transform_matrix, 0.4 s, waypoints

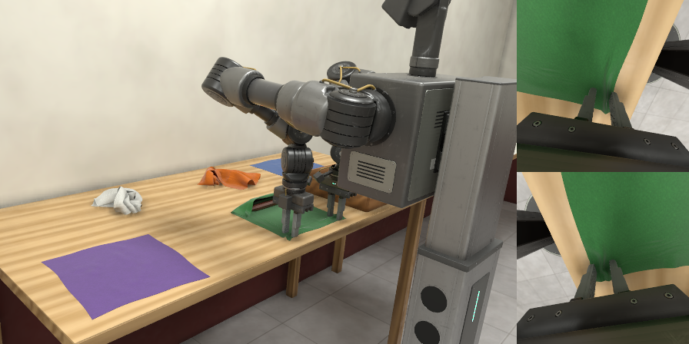R 314 -106 813, 0 0 -100, 100 1 0, 25. L 313 110 813, 0 0 -100, -100 -1 0, 25. Base. Camera -481 1079 1346, 67 -69 -28, -70 -71 7
right matrix: -0.011 1.000 -0.003 0.314 1.000 0.011 -0.001 -0.106 -0.001 -0.003 -1.000 0.813; gripper: 0.025
left matrix: 0.013 -1.000 -0.004 0.313 -1.000 -0.013 -0.003 0.110 0.003 0.004 -1.000 0.813; gripper: 0.025
base: 0.000 0.000 0.000

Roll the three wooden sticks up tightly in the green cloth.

right matrix: -0.012 1.000 -0.001 0.321 1.000 0.012 -0.002 -0.106 -0.002 -0.001 -1.000 0.810; gripper: 0.014
left matrix: 0.013 -1.000 -0.004 0.319 -1.000 -0.013 -0.003 0.110 0.003 0.004 -1.000 0.811; gripper: 0.014
base: 0.000 0.000 0.001
